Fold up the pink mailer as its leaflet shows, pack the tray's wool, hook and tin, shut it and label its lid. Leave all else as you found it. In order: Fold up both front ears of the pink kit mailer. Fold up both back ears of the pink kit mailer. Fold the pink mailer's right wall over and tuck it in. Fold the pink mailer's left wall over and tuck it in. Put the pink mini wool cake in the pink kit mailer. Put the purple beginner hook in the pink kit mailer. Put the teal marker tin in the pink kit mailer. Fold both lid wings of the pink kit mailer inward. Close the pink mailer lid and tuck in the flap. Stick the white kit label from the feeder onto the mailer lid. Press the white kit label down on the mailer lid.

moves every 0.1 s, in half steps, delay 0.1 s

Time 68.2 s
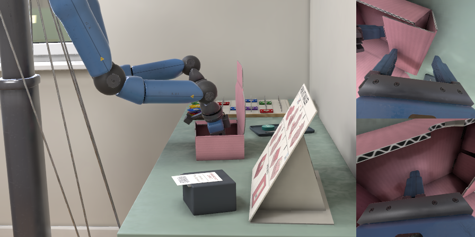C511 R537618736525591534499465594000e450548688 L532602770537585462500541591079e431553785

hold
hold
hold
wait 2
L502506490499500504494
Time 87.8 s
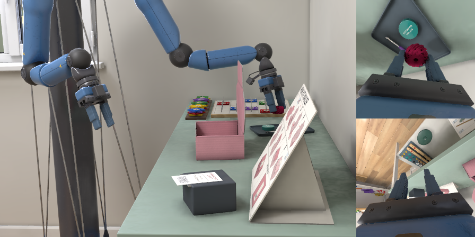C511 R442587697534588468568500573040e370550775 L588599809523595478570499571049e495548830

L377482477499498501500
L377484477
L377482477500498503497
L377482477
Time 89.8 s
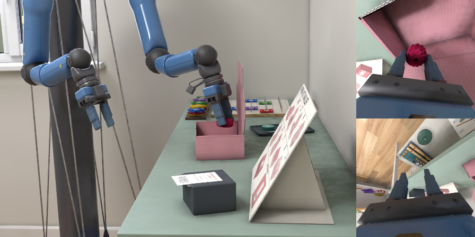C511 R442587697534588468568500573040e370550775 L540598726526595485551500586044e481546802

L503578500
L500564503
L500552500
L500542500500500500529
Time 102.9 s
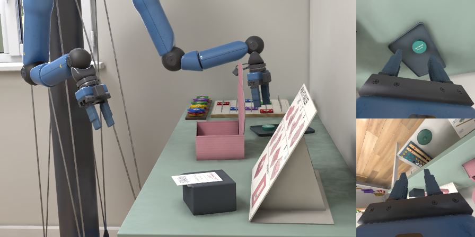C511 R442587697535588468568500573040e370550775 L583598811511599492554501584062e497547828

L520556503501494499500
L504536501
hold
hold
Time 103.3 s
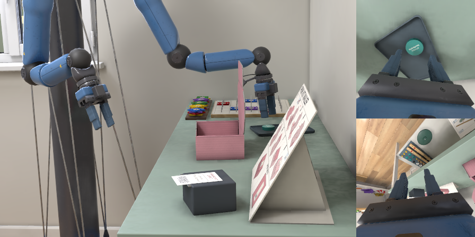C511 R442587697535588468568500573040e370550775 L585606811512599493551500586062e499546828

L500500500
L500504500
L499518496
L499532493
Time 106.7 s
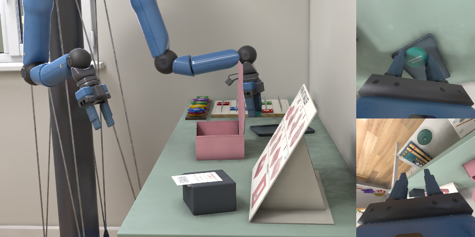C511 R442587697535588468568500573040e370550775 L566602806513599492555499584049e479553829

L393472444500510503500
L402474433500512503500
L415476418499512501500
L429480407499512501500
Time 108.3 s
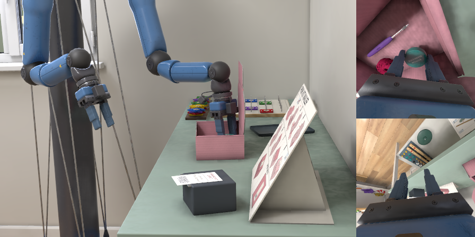C511 R442587697535588468568500573040e370550775 L541615751510599490572500570049e480550814

L499520499
L500506500
hold
hold
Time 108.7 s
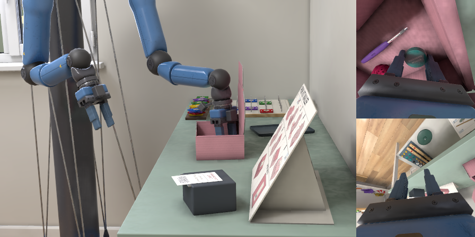C511 R442587697535588468568500573040e370550775 L541618750510599490572500570060e481550814

hold
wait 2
L500476500
L500450500
L500430500
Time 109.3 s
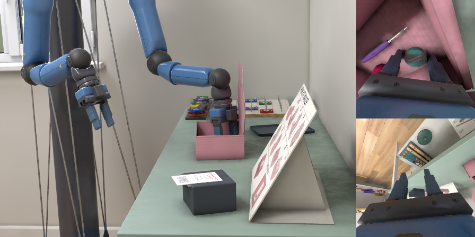C511 R442587697535588468568500573040e370550775 L541615750510599490572500570063e480550814

L497418503500500500497
L490412518496500496500
L478418541492498491496
L462440567486498486500
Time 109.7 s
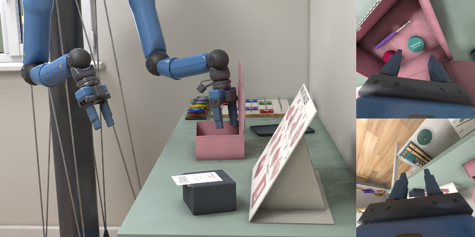C511 R442587697535588468568500573040e370550775 L540597753512598488572500570063e476552819

L452464588482496481500
L446476597479496478496
L449478594479496478500
L456482578483496483496
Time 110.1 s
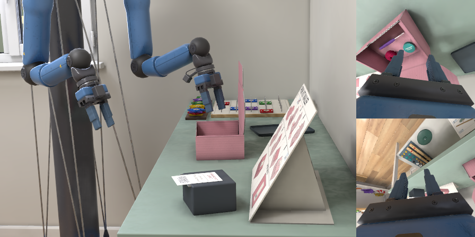C511 R442587697535588468568500573040e370550775 L529588772526593474570500571055e453554841

L468488559487496487500
L483494531493498493496
L494498508
L501500501500500500496
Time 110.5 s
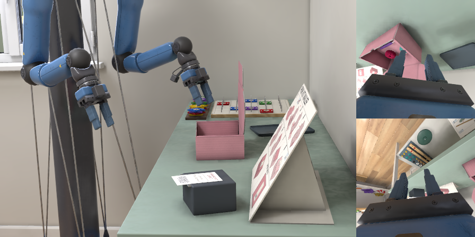C511 R442587697535588468568500573040e370550775 L523586782534588468568500573047e441551849

L501502501
B500499501
B501495506
B503489517
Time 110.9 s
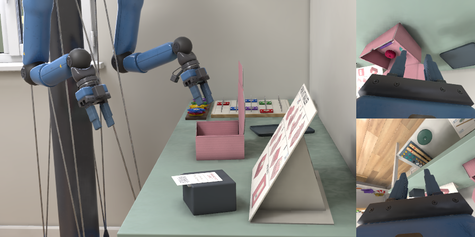C511 R442587697535588468568500573040e370550774 L523586782534588468568500573043e441551849

B506481530
L497500494500500500497 B508473541
B511466551
B513461559
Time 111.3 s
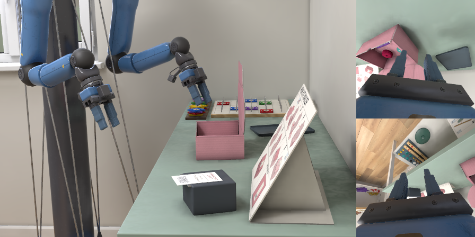C511 R449587693538588471560500580040e369550759 L521586786537588471561501580043e431551842

L500498497 B515457566
B515454571
B516453575
B517452576
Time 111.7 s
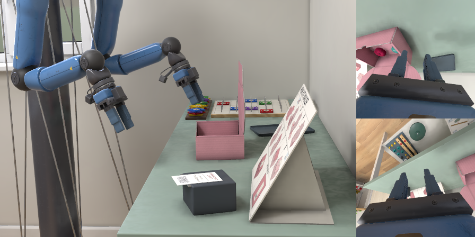C511 R464587684543588480543500590040e373550732 L515586790543588480543500590040e415551826

B517453575
B516454572
B515457567
B513461560
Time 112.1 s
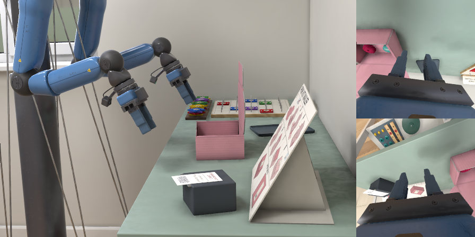C511 R483587678546588490521500598040e383550706 L509586793546588490521500598040e403551806

B510467551
B508474541
B506481531
B503489519
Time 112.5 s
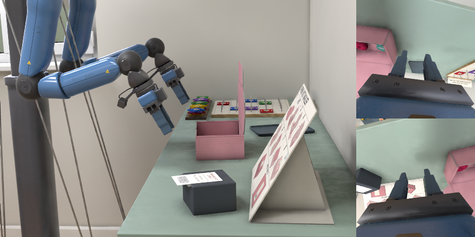C511 R496587677547588497507500600040e391550691 L504586795547588497507500600040e398551794

hold
hold
hold
hold
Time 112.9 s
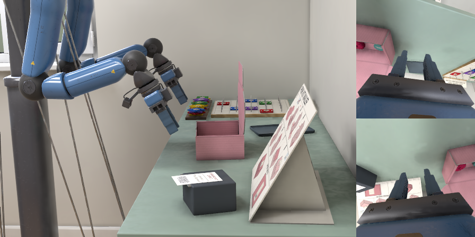C511 R497587678547588498504500600040e392550690 L503586796547588498504500600040e398551793

hold
hold
hold
hold
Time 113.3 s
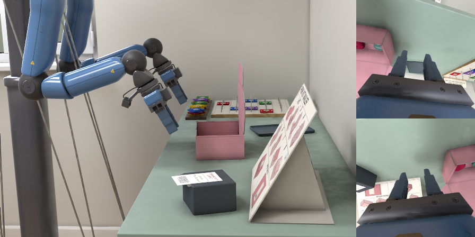C511 R497587678547588498504500600040e392550690 L503586795547588498504500600040e398551793

hold
R521494502501480499500 L525496503497522497500
R548490501504460496500 L552492502493546496500
R565490498506450494500 L572488503493560496500
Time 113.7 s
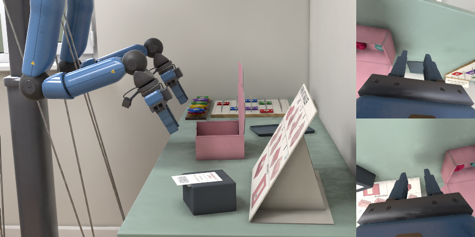C511 R500586678548588504494499600040e398552691 L507585796548587491516502599040e404552791

R572490500507444493500 L578488503493566493500
R574488501507440493500 L579488504492566491500
R571486501506440494500 L576486504492566494500
R568486501506440494500 L575484505493568493500
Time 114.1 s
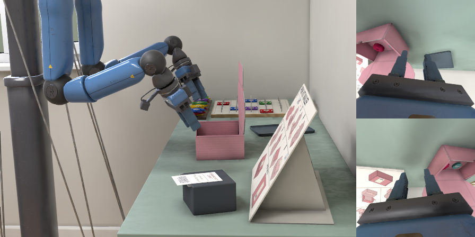C511 R516584678545584529453495588040e419554686 L524583796540584463561505579040e430554796

R569486500507440493497 L575484505492568491497
R572486500507440493500 L576486504493568493500
R571486501507440493500 L575488503493566493500
R566488500506444494500 L571488501492562494500
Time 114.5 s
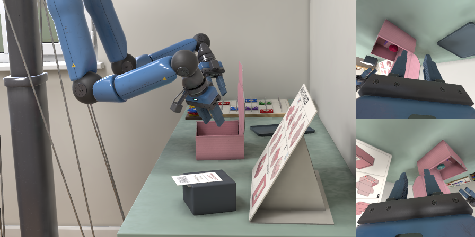C511 R531581679530580551418495557040e444550676 L541580797520579442592505538039e458546807

R561488500504450493500 L566488503493558493500
R558488502504450493500 L548490487494544494500
R559488507506448494500 L525494465497526497500
R551490515504456496500 L509498461501512499500
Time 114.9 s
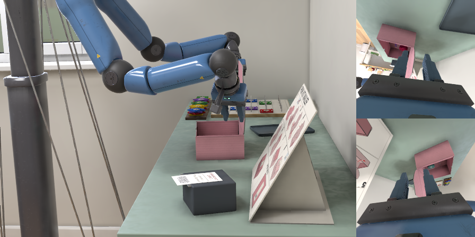C511 R546578679510577563402497520037e468537669 L553577795498575434600502500037e478534810

R528494532503476497500 L502498479
R509498538501490499500
R501498524 L497500503
hold
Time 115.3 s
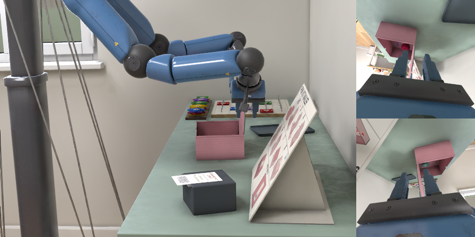C511 R552577685500575566400498502037e475533670 L554577791497576435600502497037e479534809

hold
R499502499
R500502506500502500494 L502500490500502500493
R500502523 L503500475499504501500
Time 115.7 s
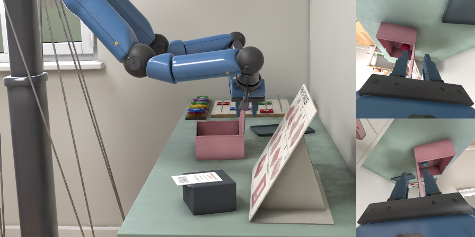C511 R551577686501575566400498503037e474533670 L554577791497576435600502497037e479534809

R501502538 L502498462497506500500
R501502547 L499498453
R501500547500500500494 L497500453
R501498544 L497498453500500500494
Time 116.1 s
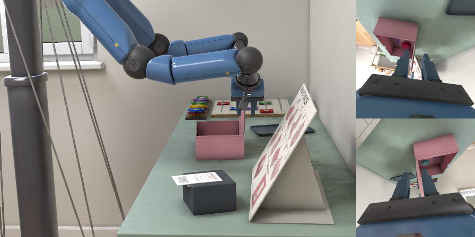C511 R552578694501575566400498503026e473535674 L554578783494575434600502494030e479534805

R501498533500500500497 L496498465
L497500483
R500500503
R500500500500500500494 L500498500500500500494
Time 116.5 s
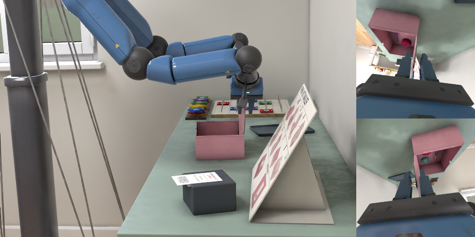C511 R552578700501576565400498503022e473535676 L554577777495575434600502494024e478535803

hold
R500498500500500500494 L500500500500500500494
hold
R500500500500500500497 L500500500500500500496
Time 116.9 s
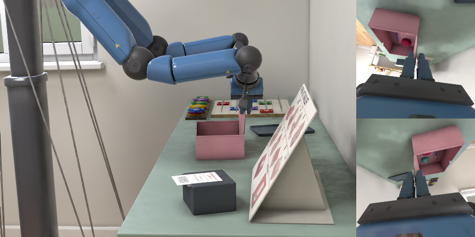C511 R552578700501576565400498503010e473535676 L554577777494575434600502494012e478535803

hold
R499500499500500500497 L500498500500500500497
hold
hold
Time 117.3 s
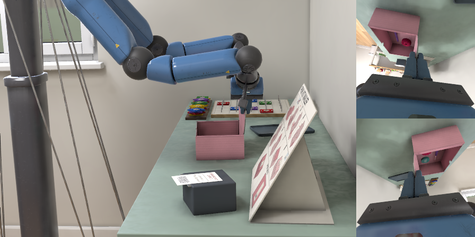C511 R552578700501576566400498503006e473535676 L554577777494575434600502494006e478535803

R500500500
hold
L499500501
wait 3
L499498501
hold
hold
R494500500500514500500 L494498503500488500500
R487500501499528499500 L487498501500472500500
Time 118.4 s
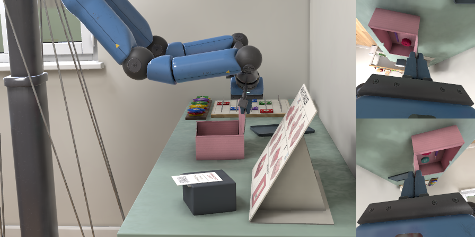C511 R552578700502576565400498505006e471537676 L554577777495575434600502495006e476536803

R480500503499540499500 L480498500500458500500
R477500505500550500500 L476498498500448500500
R477500508500554500500 L475498494501444499500
R477500511499554499500 L476500490501444499500
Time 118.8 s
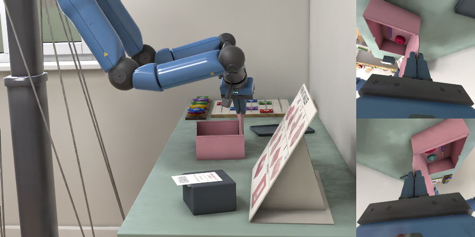C511 R548578700523576561407499536006e455546680 L550577777517576437596502528006e459547800

R479500515500554497500 L478500485500444497500
R481502518500554494500 L479502484499444496500
R480502519500554494500 L479502481499444496500
R480502519502554493500 L478502480499444493500
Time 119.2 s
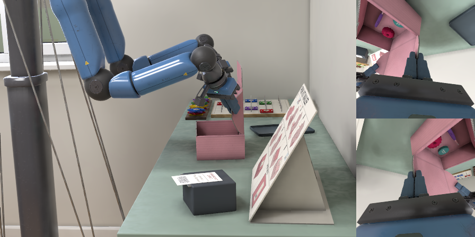C511 R544578703547575546430501571006e436552685 L545577774544575450575500566006e440553796

R481504521502554490500 L479504478497444491500
R483506522503552489500 L479506478496444490500
R481508524504552487500 L481508477496446487500
R483510522504554487500 L482508476495446486500
